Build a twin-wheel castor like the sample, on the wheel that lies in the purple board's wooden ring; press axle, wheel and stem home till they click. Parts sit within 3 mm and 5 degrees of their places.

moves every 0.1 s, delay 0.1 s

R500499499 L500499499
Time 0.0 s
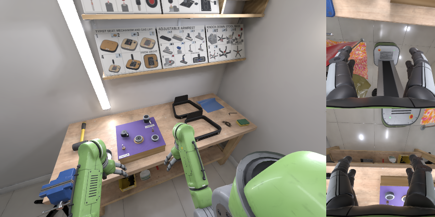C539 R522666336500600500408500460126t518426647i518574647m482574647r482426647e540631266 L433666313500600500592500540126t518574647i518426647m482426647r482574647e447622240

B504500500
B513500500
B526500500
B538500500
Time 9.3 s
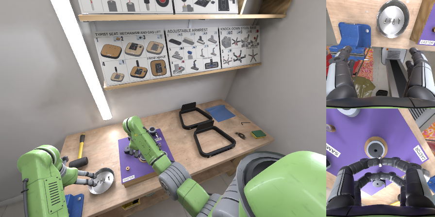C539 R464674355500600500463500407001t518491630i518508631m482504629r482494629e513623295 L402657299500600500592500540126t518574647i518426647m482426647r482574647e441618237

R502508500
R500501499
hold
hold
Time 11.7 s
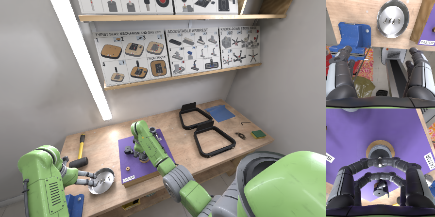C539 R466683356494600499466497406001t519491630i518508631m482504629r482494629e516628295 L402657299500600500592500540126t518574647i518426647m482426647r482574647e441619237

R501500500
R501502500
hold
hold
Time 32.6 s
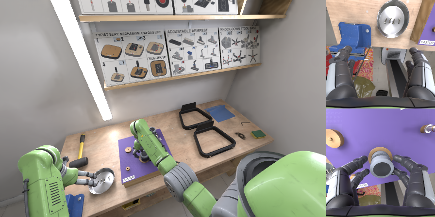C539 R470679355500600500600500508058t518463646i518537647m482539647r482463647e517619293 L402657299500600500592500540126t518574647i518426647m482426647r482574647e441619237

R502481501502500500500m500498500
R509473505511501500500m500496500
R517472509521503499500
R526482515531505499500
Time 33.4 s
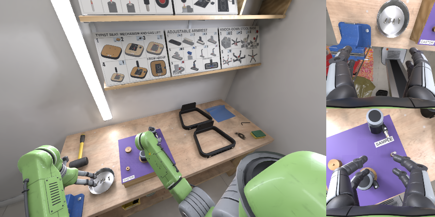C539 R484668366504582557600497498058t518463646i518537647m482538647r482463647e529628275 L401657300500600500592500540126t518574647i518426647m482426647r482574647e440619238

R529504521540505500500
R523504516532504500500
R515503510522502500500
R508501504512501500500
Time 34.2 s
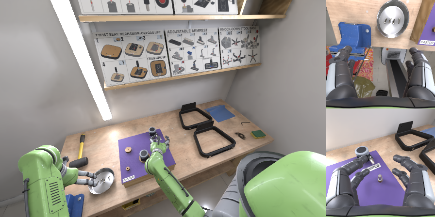C539 R496669376509541591600500490058t518463646i518537647m482537646r482463647e541640261 L401657300500600500592500540126t518574647i518426647m482426647r482574647e440619238

R499512501t500511500i500489500m500489500r500511500
R499519501t500512500i500488500m500488500r500512500
R499523501t500507500i500493500m500492500r500507500
R499521500t500508498i500487496m500488497r500513496
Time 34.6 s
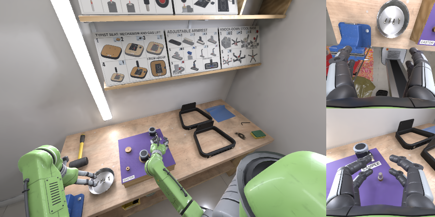C539 R495675377509541591599500490037t518474646i518526647m482527646r482473647e540641262 L401657300500600500592500540126t518574647i518426647m482426647r482574647e440619238

R500516499t500501500i500498500m500499500r500502500
Rt500504500i500493499m500494499r500506499
R501502499t500515496i500480493m500480493r500520493
Rt500501500i500498500m500499500r500502500
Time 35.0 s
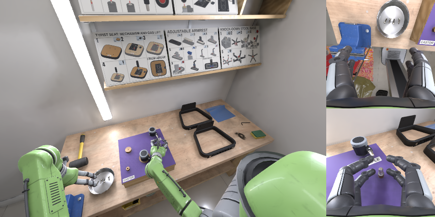C539 R495680377509541591600500490025t518479646i518519646m482520645r482480645e540642262 L401657299500600500592500540126t518574647i518426647m482426647r482574647e440619238

R501500499t500496501i500507502m500506502r500494502
Rm500511504r500488504
Rm500506502r500493502
R501500498t500499501m500502501r500498501
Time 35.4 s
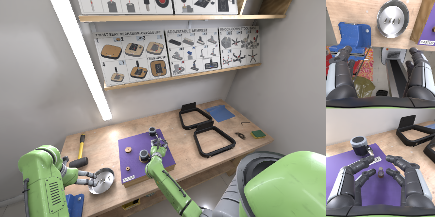C539 R495680377509541591600500490026t518478646i518520646m482522646r482479646e540643262 L401657300500600500592500540126t518574647i518426647m482426647r482574647e440619238

hold
hold
Rm500499500
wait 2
Rt500506500i500496500m500495500r500506500
Rm500495500
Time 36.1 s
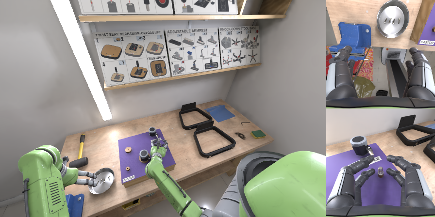C539 R495680376509541591600500490028t518478647i518522646m482522647r482478647e540643262 L401657300500600500592500540126t518574647i518426647m482426647r482574647e440619238

Rt500506500i500496500m500495500r500506500
Rt500506500i500496500m500495500r500506500
Rt500506500i500496500m500495500r500506500
Rt500506500i500496501m500495500r500506500
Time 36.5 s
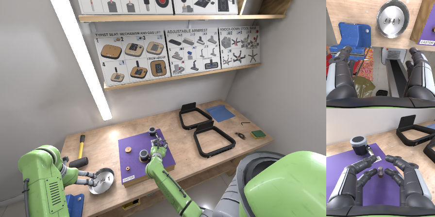C539 R495680376509541591600500490017t518485647i518518646m482516647r482485647e540643262 L401657300500600500592500540126t518574647i518426647m482426647r482574647e440619238

Rt500506500i500495501m500494500r500506500
Rt500506500i500495500m500494500r500501499
Rt500505500i500493500m500499500r500501499
Ri500493499m500500499
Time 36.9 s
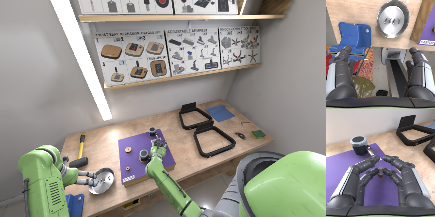C539 R495680376509541591600500490004t518493647i518512647m482512648r482488648e540643262 L401657300500600500592500540126t518574647i518426647m482426647r482574647e440619238

R500496499i500494500
R500489499t500503499i500496498m500493498r500506498
R500479498500501501500t500505498i500495497m500491497r500507497
R499468496500504504500
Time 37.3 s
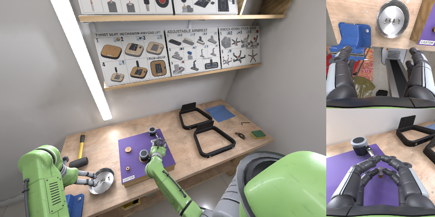C539 R495680376509541591600500490000t518495647i518508648m482513647r482488647e540642262 L401657300500600500592500540126t518574647i518426647m482426647r482574647e440619238

R498470491499511511500t500504498
R496483485498520520500
R493495480497526526500
R493501479497529529500
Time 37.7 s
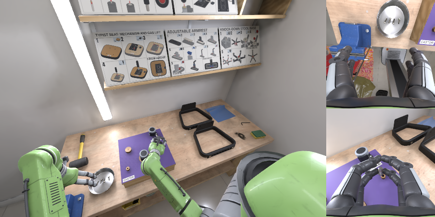C539 R494669373516544588596515476000t518496647i518509647m482511647r482488647e539640263 L401657300500600500592500540126t518574647i518426647m482426647r482574647e440619238

R493502478496529529500i500495498
R494502478496529529500t500503499
R494502478496529530500t500502498i500496498
R495502478496529530500
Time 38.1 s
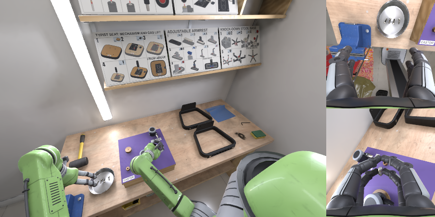C539 R492670365527555579572543445000t518496647i518508647m482511647r482488647e534640267 L402657299500600500592500540126t518574647i518426647m482426647r482574647e441619237

R495502478496529529500
R495501479496529529500
R495502479496530530500
R496502479496529530500
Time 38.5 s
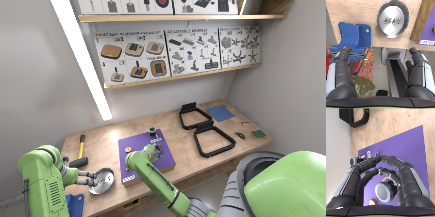C539 R490671355529573562516560422000t518495646i518508646m482511647r482488647e531639269 L402657299500600500592500540126t518574647i518426647m482426647r482574647e440619238

R496502478496529530500
R496503478496529529500
R496503478495529529500
R497503478496528529500
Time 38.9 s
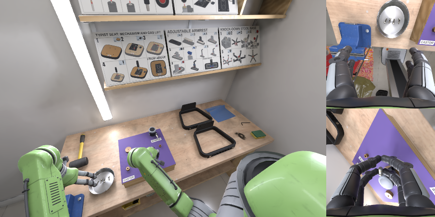C539 R487673346518586548459551424000t518495646i518508646m482511647r482488647e533640268 L402657299500600500592500540126t518574647i518426647m482426647r482574647e441619238

R497503479496528529500
R497503478496528529500
R497508481496525526500
R498518486497520521500
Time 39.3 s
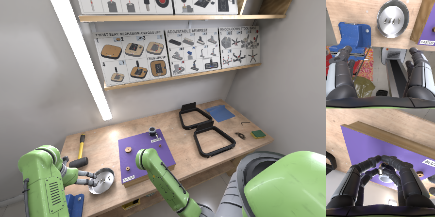C539 R485674338501592540421525444000t518495646i518508646m482511647r482488647e539643263 L402657299500600500592500540126t518574647i518426647m482426647r482574647e440619238

R497524492498514514500
R498524498499507507500
R499518501
hold
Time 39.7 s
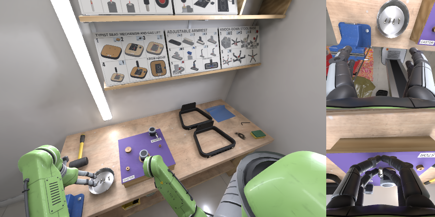C539 R483683333487591538406501466000t518495646i518508646m482511647r482488647e544647258 L401657300500600500592500540126t518574647i518426647m482426647r482574647e440619238

Rt500502499
hold
hold
hold
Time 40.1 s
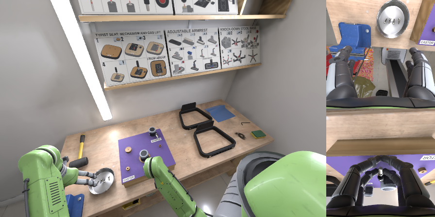C539 R483685333487591538406500466000t518495646i518508646m482511647r482488647e545647257 L402657300500600500592500540126t518574647i518426647m482426647r482574647e440619238

hold
R502500503501497500500
R503500506501494500500
R502499507501494500500
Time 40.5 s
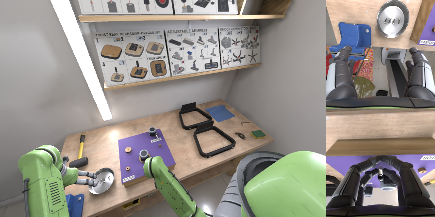C539 R483685334486591538406500466000t518495646i518508646m482511647r482488647e545647257 L401657300500600500592500540126t518574647i518426647m482426647r482574647e440619238

R501499507500495500500
R499499506
R498499506
R497499507
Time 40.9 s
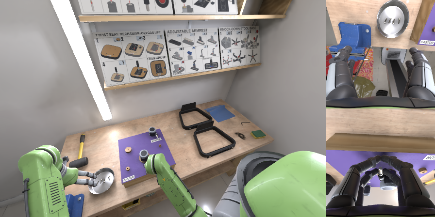C539 R483685337483591538409501458000t518495646i518508646m482511647r482488647e544647258 L401657300500600500592500540126t518574647i518426647m482426647r482574647e440619238

R497499507
hold
hold
hold
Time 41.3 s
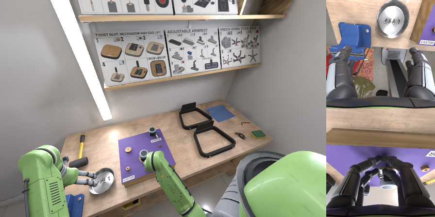C539 R482685340484591538409501459000t518495646i518508646m482511647r482488647e542647260 L401657300500600500592500540126t518574647i518426647m482426647r482574647e440619238

Ri500497499
R500500499t500498499i500500499m500496498r500504498
Rt500491500i500507500m500502499r500498499
Rt500487501i500511501m500507500r500495500
Rt500489501i500510501m500507500r500494500
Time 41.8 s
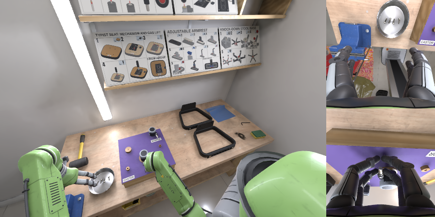C539 R482685340484591538409501459005t518490646i518511646m482512646r482487646e542647260 L401657300500600500592500540126t518574647i518426647m482426647r482574647e440619238

hold
Ri500502500r500498500
hold
R501499499t500501500i500499500
R503499494
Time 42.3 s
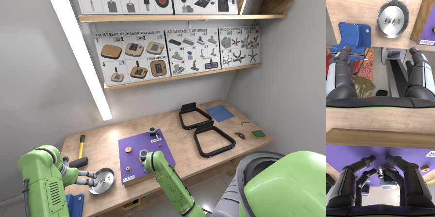C539 R482685340483591538409501459022t518481647i518519647m482518647r482482647e542647260 L401657300500600500592500540126t518574647i518426647m482426647r482574647e440619238

R506499489
R508499485
R508499486
R505499491
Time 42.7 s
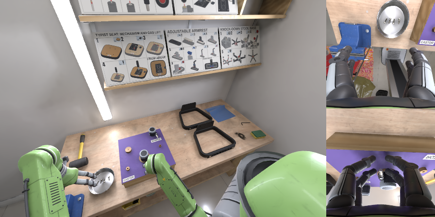C539 R484685337483591538409501459020t518482646i518518647m482518647r482482647e545647257 L402657299500600500592500540126t518574647i518426647m482426647r482574647e440619238

hold
hold
hold
Rt500502500i500497500m500497500r500503500
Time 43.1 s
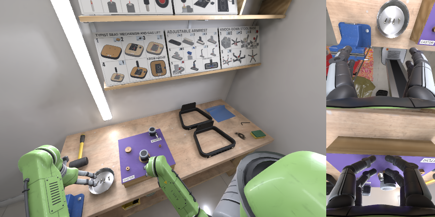C539 R485685334483591538409501459020t518482646i518518647m482518647r482482647e546647256 L401657300500600500592500540126t518574647i518426647m482426647r482574647e440619238

Rt500505500i500495500m500495500r500505500
Ri500495500r500505500
Rt500505500i500495500m500495500r500505500
Rt500505500i500495500m500495500r500505500
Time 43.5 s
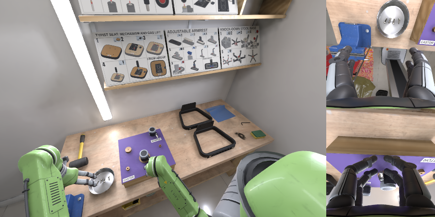C539 R485685334483591538409501459012t518486646i518514647m482515647r482486647e546647256 L401657300500600500592500540126t518574647i518426647m482426647r482574647e440619238

Rt500505500i500495500m500495500r500505500
Rt500505500i500495500m500495500r500505500
Rt500505500i500494500m500495500r500506500
Rm500495500
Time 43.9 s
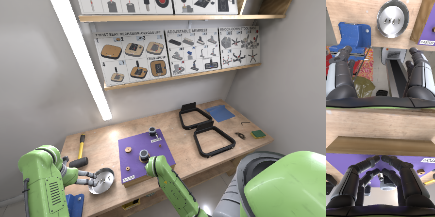C539 R485685334484591538409501459002t518492646i518509647m482510647r482490647e546647256 L401657300500600500592500540126t518574647i518426647m482426647r482574647e440619238

R500500501t500508496i500487494m500488494r500512494
R499500504500499501500t500513494i500481490m500482491r500518491
R497500505t500506498i500492496m500493497r500508497
R495501504t500504498i500494497m500495498r500505498
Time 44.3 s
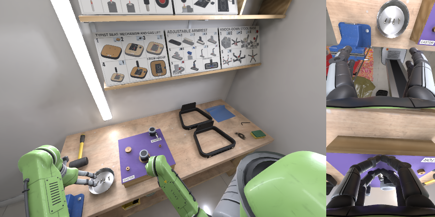C539 R485685335483591537409500458000t518495646i518506647m482506646r482495646e545647256 L401657300500600500592500540126t518574647i518426647m482426647r482574647e440619238

R493501504500500500500t500503498m500496498
R492501505i500494497
hold
hold
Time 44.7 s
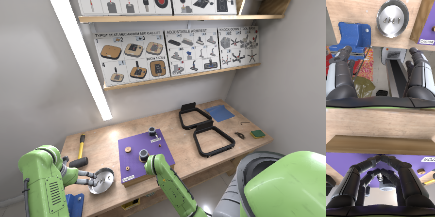C539 R483685336483591537409500458000t518494646i518506647m482506646r482493647e543647259 L401657300500600500592500540126t518574647i518426647m482426647r482574647e440619239

Rr500507498
Ri500495498
Rt500503499r500506498
R498499502t500496500i500502500m500503500r500500499
